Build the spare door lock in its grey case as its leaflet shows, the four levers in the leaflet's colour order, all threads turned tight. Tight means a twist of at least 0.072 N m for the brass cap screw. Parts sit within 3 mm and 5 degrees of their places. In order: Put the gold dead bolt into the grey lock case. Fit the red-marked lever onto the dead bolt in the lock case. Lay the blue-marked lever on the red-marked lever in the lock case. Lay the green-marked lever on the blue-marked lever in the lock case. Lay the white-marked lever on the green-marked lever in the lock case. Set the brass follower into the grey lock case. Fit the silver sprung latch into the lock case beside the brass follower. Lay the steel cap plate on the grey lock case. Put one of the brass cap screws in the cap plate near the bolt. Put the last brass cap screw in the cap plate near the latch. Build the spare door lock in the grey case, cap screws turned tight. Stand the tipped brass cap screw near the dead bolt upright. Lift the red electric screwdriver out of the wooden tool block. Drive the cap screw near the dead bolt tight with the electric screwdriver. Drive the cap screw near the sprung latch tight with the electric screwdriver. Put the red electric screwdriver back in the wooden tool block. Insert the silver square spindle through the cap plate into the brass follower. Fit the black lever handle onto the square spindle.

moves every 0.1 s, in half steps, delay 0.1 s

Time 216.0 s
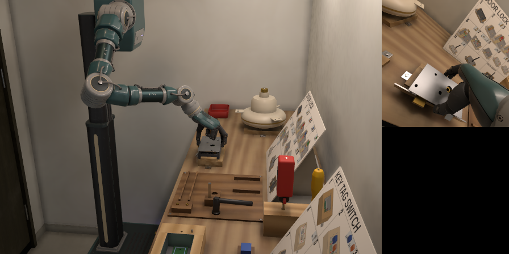C520 R517654638500600502599500486078t515501625i524594626m507594625r490543556l478542551e418590606

hold
R499502503
R498502501
R497502502
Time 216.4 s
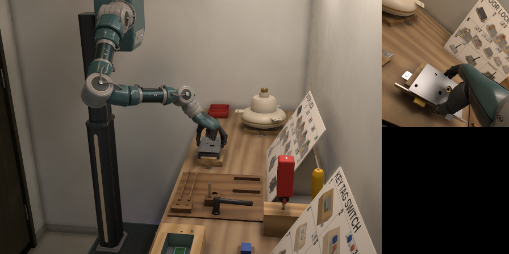C520 R516655638499600503599501486078t515501625i524594626m507594625r490543556l478542551e418590606

R497502502
R498504504
R499506503
hold
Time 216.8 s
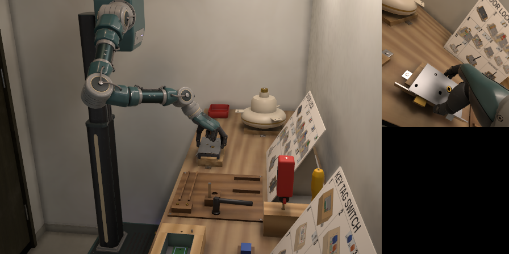C520 R516656638499600503599501486078t516501625i524594626m507594625r490543556l478542551e418591606

hold
hold
R495500503500498500500
R495500503501498502500
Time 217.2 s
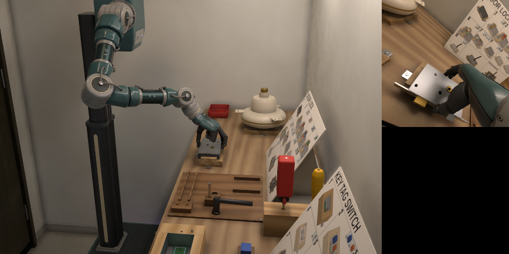C520 R517656638499600503599501486078t516501625i524594626m507594625r490543556l478542551e418591606

hold
hold
Rt501512500i499493500m500492500
Rt500504500i500498500m500497500
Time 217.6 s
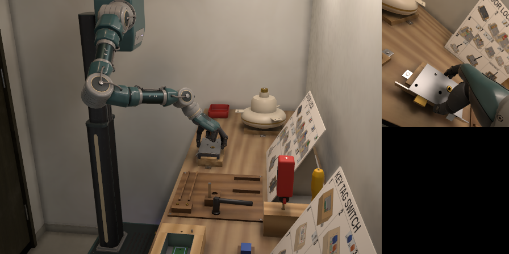C520 R516656638499600503599501487078t516502625i524595626m507595625r490543556l478542551e418590606

Rt500499500i500501500m500501500
R497500502t500499500m500501500
R497500502t500498500i500501500m500502500
Rt500497500i500502500m500502500
Ri500502501m500502500
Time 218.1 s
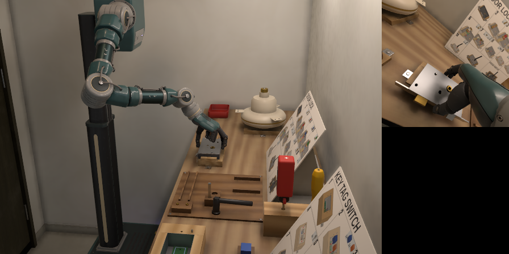C520 R516656638499600504599502487083t516500625i524598625m507598625r490543556l478542551e418590606

hold
hold
Rt500499500i500498500m500501500r500499502l500499501
Rt500498500i500499499r500497503
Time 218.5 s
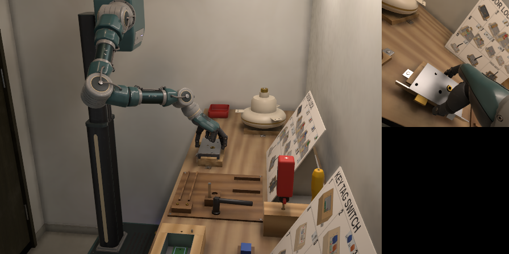C520 R516657638499600504599502487087t516497625i524600626m507599625r490543556l478542551e418590606

hold
R499494503r500499502l500500501
R499470503r500500502l501500501
R499446503l501500502
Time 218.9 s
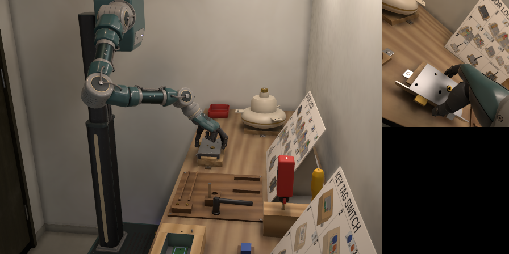C520 R516656638499600504599502487089t516495625i524599625m507600625r490540559l478541552e418590606

R498454501t500499500i500501500r500500502l501498503
Rr500500502l500499505
Rr500500502l500499504
Rr500500502l500500503
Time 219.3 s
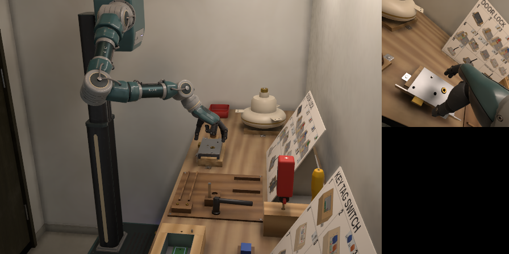C520 R516649638499600504599502487090t515494625i524600625m507600625r490540562l478539556e418587603

Rr500500502
Rt500499500m499499500
Rt500498500i498502500m498485498
Rt500496499i495504499m498457483r500500501
Rt500495499i493505499m499450464r500500502l501500501
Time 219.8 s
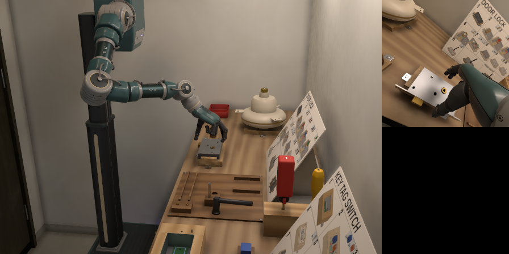C520 R516649638499600504599502487089t515493625i523601625m505591624r490540564l478539558e418587603

Ri494504499m501461453
Rt500497499i496502499
Rr500500501
hold
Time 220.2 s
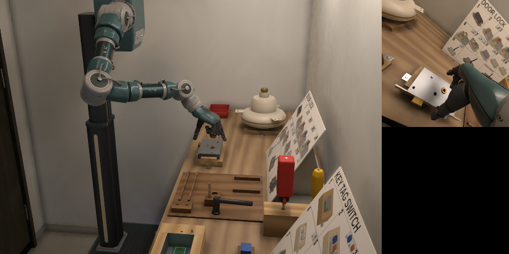C520 R516649638499600504599502487070t515488623i516604624m506544577r490540565l479539559e418587603

hold
Rm500500499
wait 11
R493480488498504497500t500509501i500496500
R485462467495510491500t500514501i500490500
R476458435492518486500t500515499i500489500
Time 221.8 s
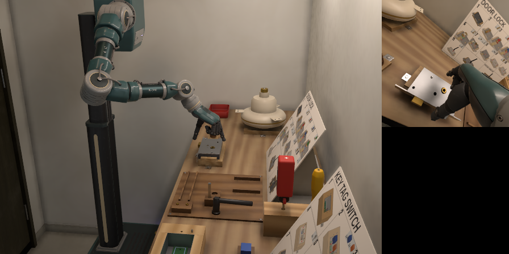C520 R516648637499600503599501486068t515489623i515601625m506543574r490540566l479539559e418586603

R469470414490524483500t500512494
R465486400488526484500t500512487i500493491
R465502395488526486500t500511484i500489483e449456488
R466512393486526487500t501510488i501489483
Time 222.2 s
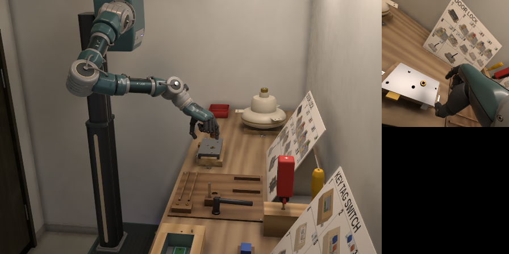C520 R511642621510599496595489472042t516508619i515588624m506543574r490540566l479539559e408576598

R466514393486526487500t501512493i501491489
R463516392489526488500t501510498i501490497
R465516391490526490500t501511499i501489500
R467518390495526496500t500500499i500499500e477500509
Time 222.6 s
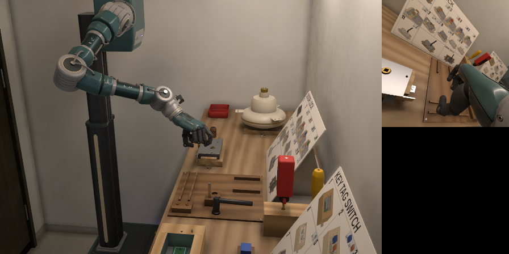C520 R504644598517597485587478456022t517522607i516574607m506543574r490540566l479539559e398573600

R469520391504528502500t500505498i501495498m500500498r500501498l500500499e499482491
R471520390509528508500t500497500i501496500m501500500r500501500l500500501
R469524391512528509500t500501501i500495501m500500501
R471522390512526509500t500501501i500498501m500500501r500500501l500500501
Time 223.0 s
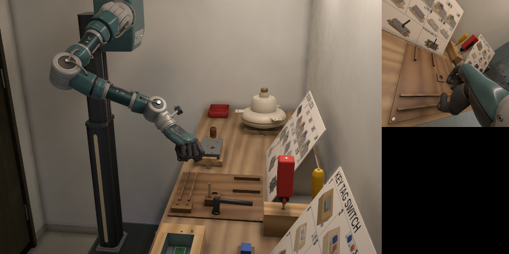C520 R497649575514598484578480440013t517527605i518567607m506543573r490541565l479539559e396571599

R469524391513526511500i500499500
R471526394515524510500t500501499i500497499
R472530399515520510500t501506497i502491496m500500498r500500498l500500498
R475528413515516510500t500501500i500499500m500501500r500499500l500500499
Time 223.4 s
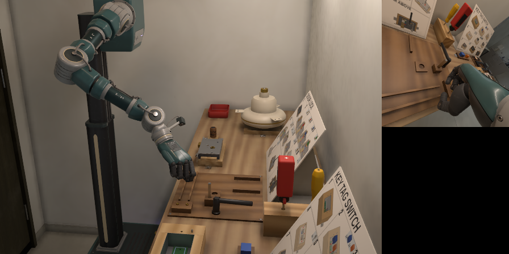C520 R491654553505600493566491426011t517528606i518565608m506543574r490541566l479539560e403565594

R479522431512512509500i500502501m500500501l501500500
R488512463i499505502r500500501l500500501
R494502490t500499501
hold
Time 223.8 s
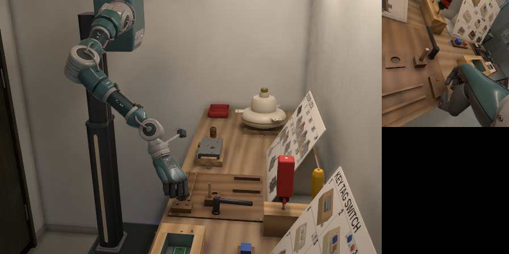C520 R487659538499600502560502420009t517529606i518564608m506543574r490540566l479539559e412565592

hold
hold
hold
hold
hold
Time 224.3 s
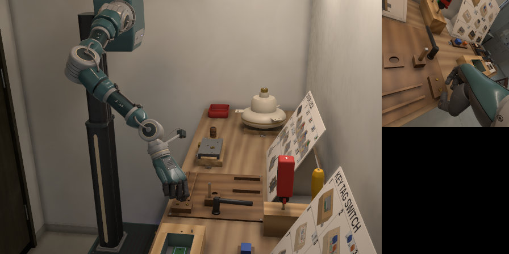C520 R487659538499600501560502420010t517529607i518564608m506543575r490540566l478539560e412565592

hold
R497510506500502500500
R497522506
R498526504
R498518501
hold
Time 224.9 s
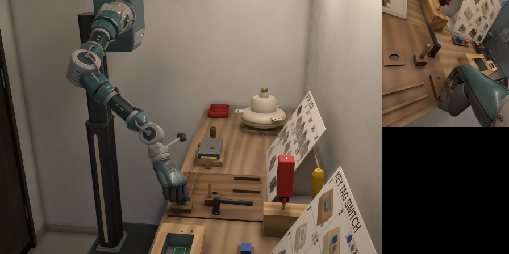C520 R487663538499600501559502420010t517529607i518564608m506543575r490540566l478539560e412569594

hold
hold
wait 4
R497500502
R496502500
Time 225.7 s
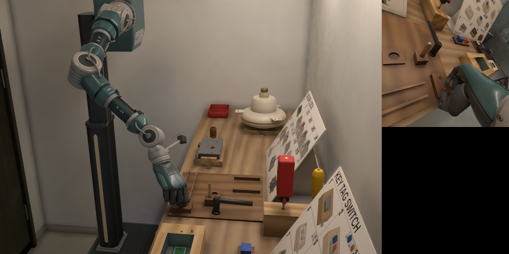C520 R487664538499600501559502420010t517529607i518564608m506543575r490540566l478539560e413570594

R497504502
R498504504
hold
hold
